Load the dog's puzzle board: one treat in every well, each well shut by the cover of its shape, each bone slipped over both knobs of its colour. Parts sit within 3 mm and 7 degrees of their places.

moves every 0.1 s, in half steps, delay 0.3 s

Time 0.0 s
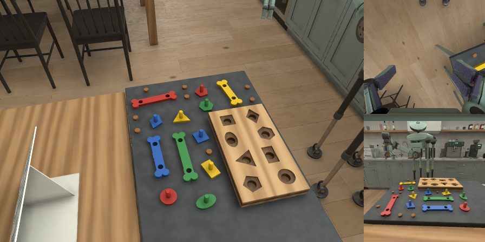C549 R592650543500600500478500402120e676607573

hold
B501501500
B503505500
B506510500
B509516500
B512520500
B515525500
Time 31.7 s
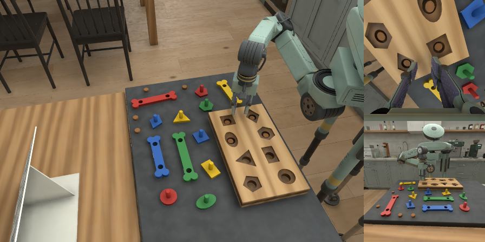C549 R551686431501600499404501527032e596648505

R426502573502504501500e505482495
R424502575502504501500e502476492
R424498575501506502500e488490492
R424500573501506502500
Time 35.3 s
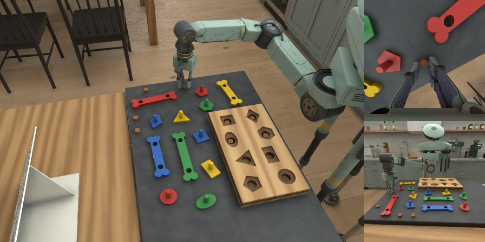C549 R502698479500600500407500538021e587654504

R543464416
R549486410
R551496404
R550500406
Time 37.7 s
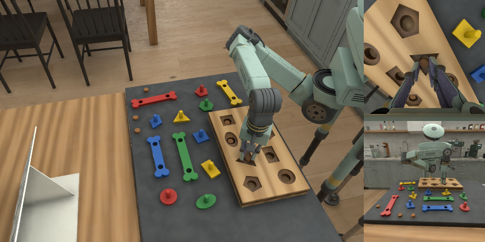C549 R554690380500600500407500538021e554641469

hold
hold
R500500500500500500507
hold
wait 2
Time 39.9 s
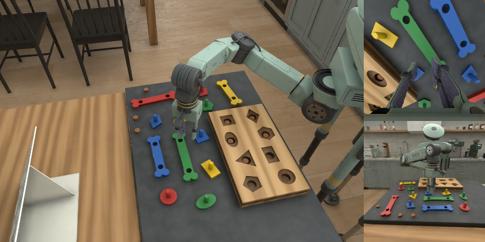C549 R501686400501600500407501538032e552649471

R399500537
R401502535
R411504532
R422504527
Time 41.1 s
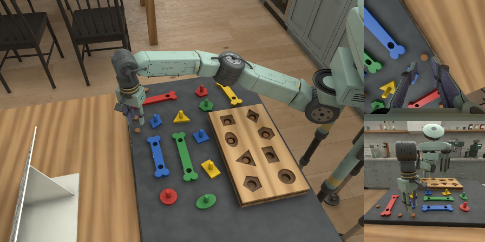C549 R456687418500600500407500538032e539651443

R500520500
R500540500
R500550500
R501546498
R500532500
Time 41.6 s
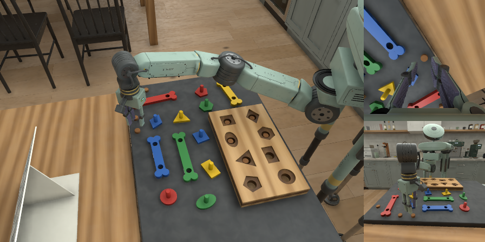C549 R456690417500600500407500538032e539652444

R499514502
hold
hold
R501500498500500500486
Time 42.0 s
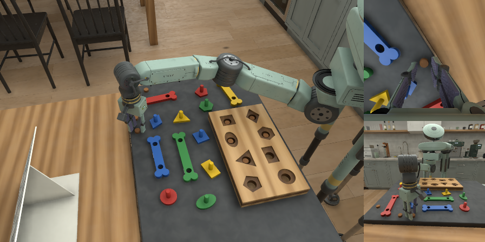C549 R456699418500600500407500538032e539656448

hold
hold
hold
hold
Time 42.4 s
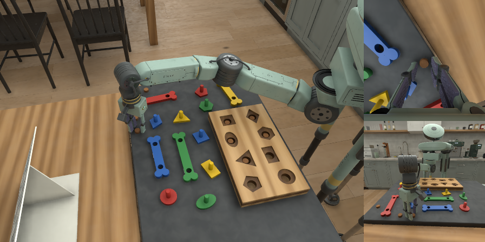C549 R456699417500600500407500538030e539657448

hold
R500496500
R502472499
R510446492
R537436477
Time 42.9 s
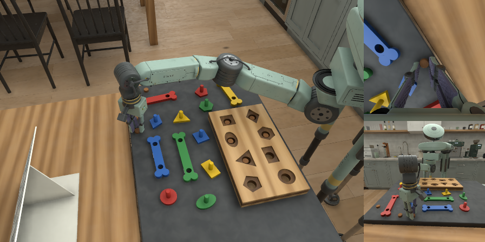C549 R456699417500600500407500538021e539657448

R564446461
R581466452
R592486444e518498548
R594498443
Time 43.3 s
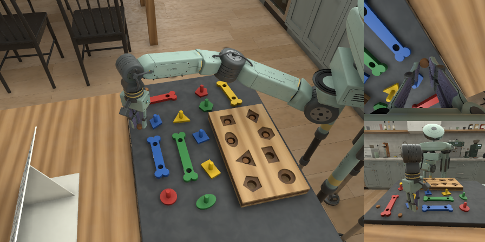C549 R462688414500600500407500538021e541652449

R597500441
R594500443
R597500441
R597502441
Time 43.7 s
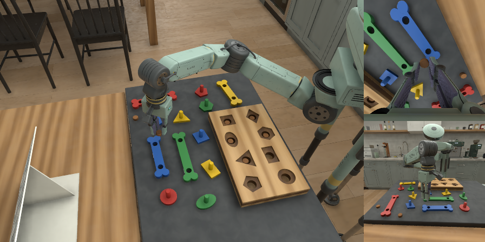C549 R481685402499600500407499538021e545650459

R595502441
R595500441
R597500439
R595500441
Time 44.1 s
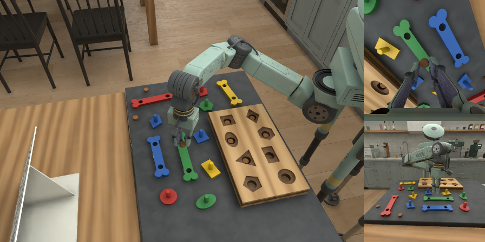C549 R502685389499600500407499538021e548648463

R595500441
R597500441
R595500441
R594502443
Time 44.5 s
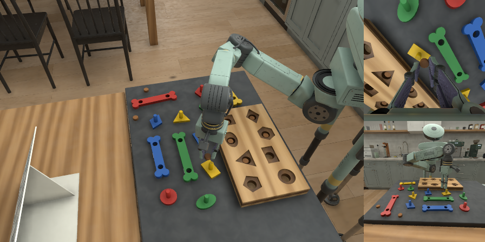C549 R523685376499600500407499538021e548645461

R592506442
R580514451e489492458
R562522463
R535524478
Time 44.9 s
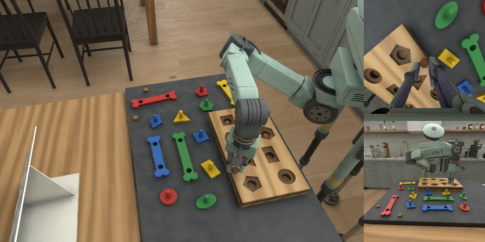C549 R544685364499600500407499538021e547640454

R510518492
R500512500
R498506499
hold
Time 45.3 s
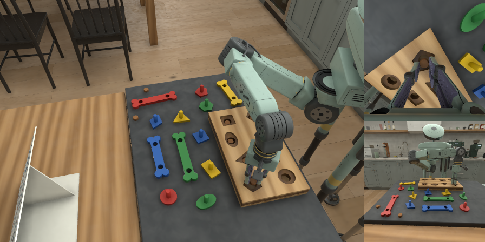C549 R555689357499600500407499538021e545639446

R500500500
hold
hold
R500500500500500500507
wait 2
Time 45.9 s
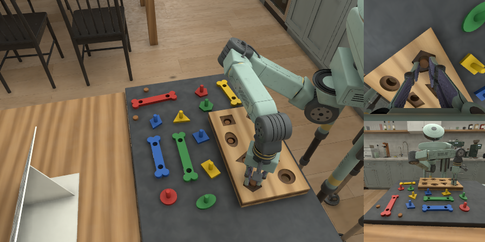C549 R555690357500600500407500538021e544640446

hold
R498498501500500500504
R485486510
R469476523
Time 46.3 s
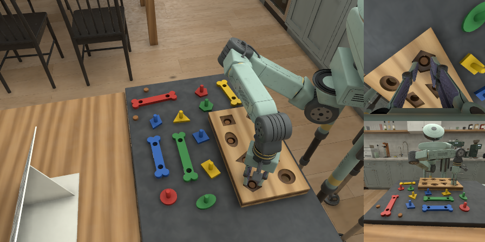C549 R555690357500600500407500538028e544640446

R447480542
R427490557
R417496562
R417498562
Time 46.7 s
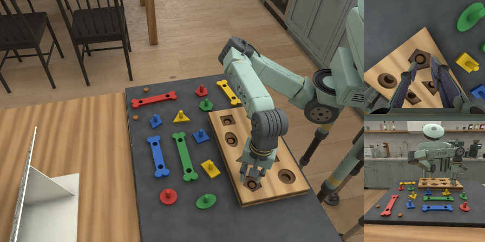C549 R551688360500600500407500538032e545640449

R416500564
R416502564
R416500564
R414500564
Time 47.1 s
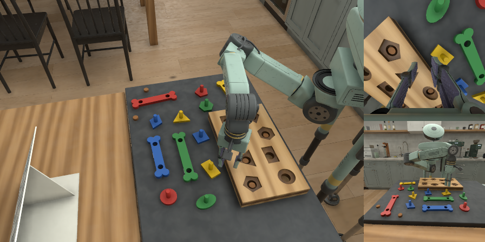C549 R534686373500600500407500538032e548644460

R417500560
R417500562
R417500562e506496508
R417500562e507486504
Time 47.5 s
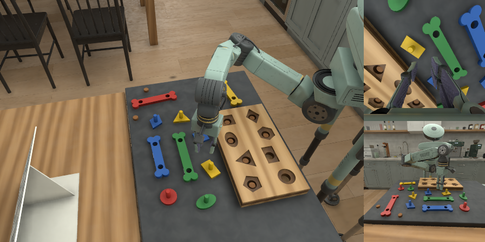C549 R516686386501600500407501538032e550648467

R417500562e502492499
R414500564
R417500560
R417500560
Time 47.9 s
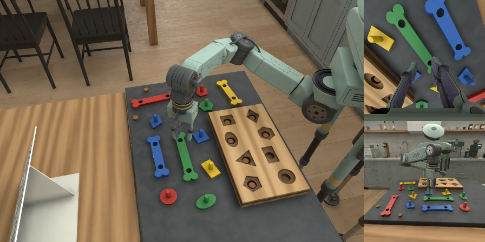C549 R498686400501600500407501538032e551648469

R417500560
R415500562
R415500560
R416500558
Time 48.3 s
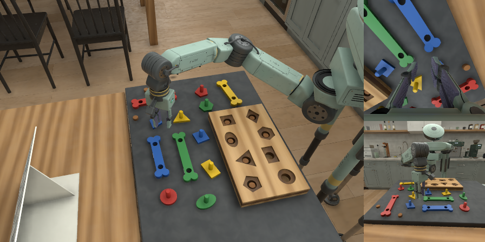C549 R479686414501600500407501538032e549649466

R426502550
R441504540
R467504522
R486504507
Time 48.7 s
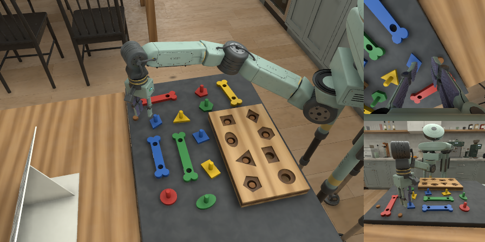C549 R461686428501600499407501538032e543650455

hold
hold
hold
hold
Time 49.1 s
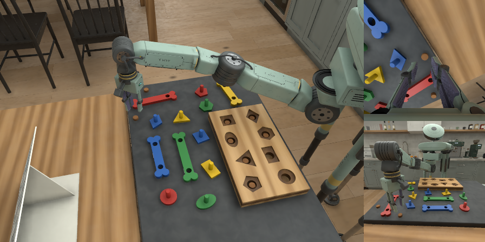C549 R453687435501600500407501538032e539651442

hold
hold
R499500498
hold
hold
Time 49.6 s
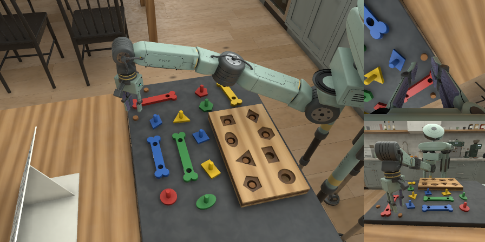C549 R453687434500600500407500538032e539651442

hold
R500520500
R500540500
R498550499
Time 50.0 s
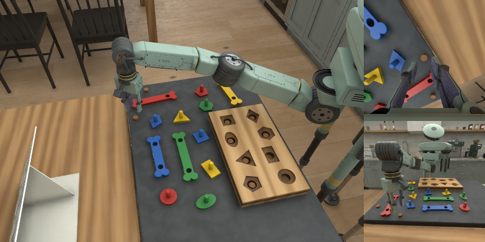C549 R453687434500600500407500538032e539651442

R500546500
R500530500
R500514500
hold
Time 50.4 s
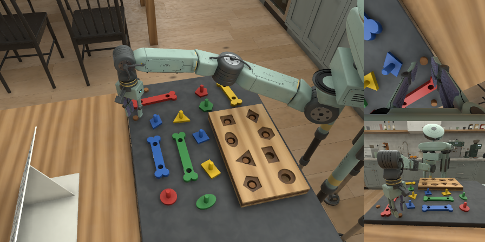C549 R452696434500600500407500538032e539654447

hold
R499500502500500500486
hold
R500500500
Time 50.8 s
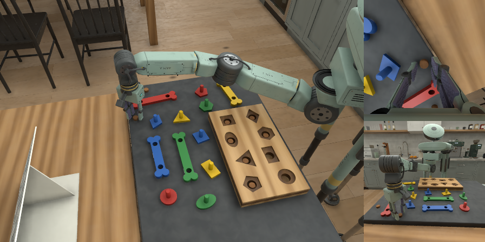C549 R452699434500600500407500538032e539656449

hold
hold
hold
R500496500
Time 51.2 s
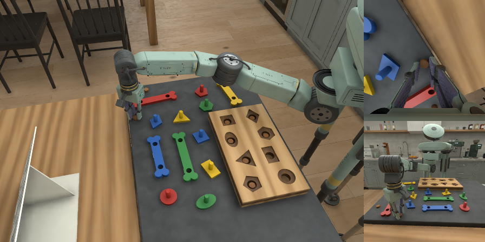C549 R452699434500600500407500538021e539656449

R502474499
R510450494
R535438485
R563444476
R583462469
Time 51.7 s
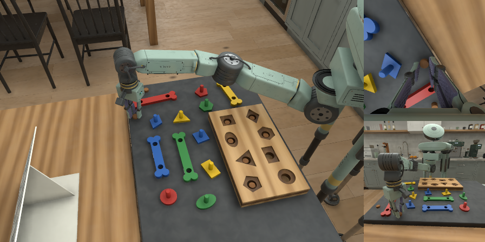C549 R453695434500600500407500538021e540655448

R595482462
R598496460
R598500460
R600500461
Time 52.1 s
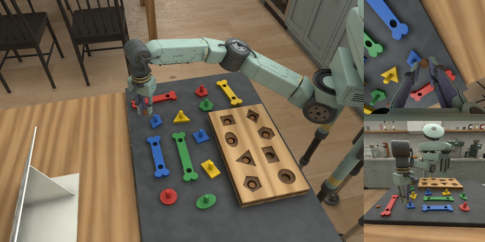C549 R467685428499600501407499538021e546649460

R597500462
R598500460
R598502458
R598500458
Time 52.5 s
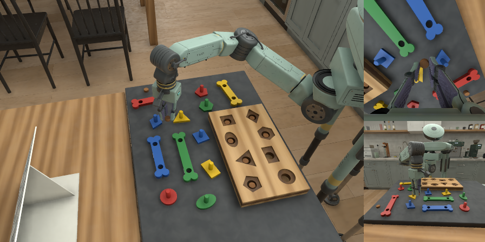C549 R489685419499600501407498538021e555647474

R598500460
R600500461
R598500460e513494512
R596500460
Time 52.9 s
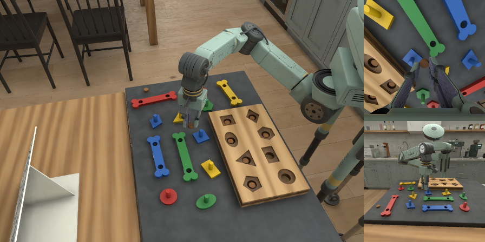C549 R510685410499600501407499538021e561645481

R598502460
R598502460
R598500460
R598500460
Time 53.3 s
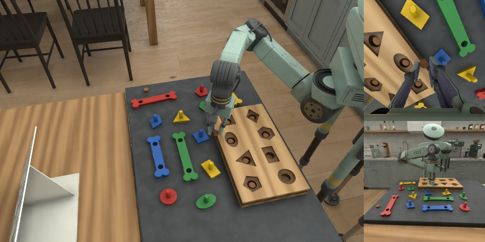C549 R531685402499600501407499538021e565643483

R600500459e485494479
R599502456e470504471
R594506459e470498465
R582514466e464508463
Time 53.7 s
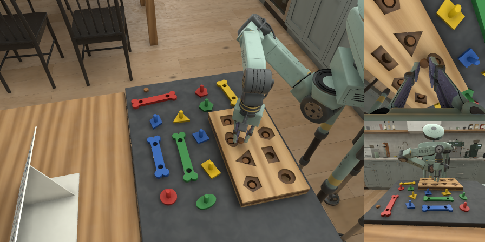C549 R552685393499600501408499538021e566638482

R563522476e465516468
R535522487e480512482
R512518495e491510495
R503512497
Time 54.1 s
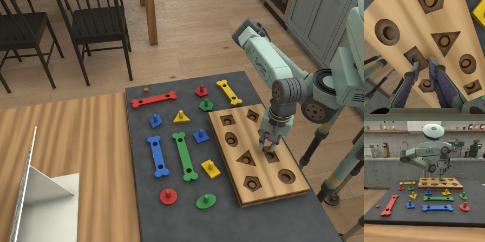C549 R571687385499600501407499538021e560638475

R501506498
R500502500
hold
hold
